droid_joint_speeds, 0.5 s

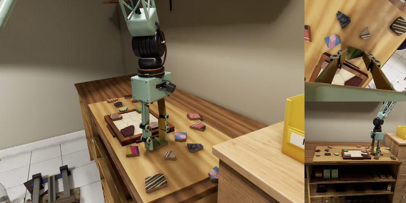R joints -44 34 118 0 27 110, 508 455 841, 0 0 -100, -92 -40 0, 67. Torso joints 35. Base. Camera 229 -177 1230, 38 86 -33, 90 -42 -7

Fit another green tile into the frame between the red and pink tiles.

[0.00, -0.03, -0.01, 0.00, 0.04, -0.02, 0.68, 0.000, 0.000, 0.000, 0.000]
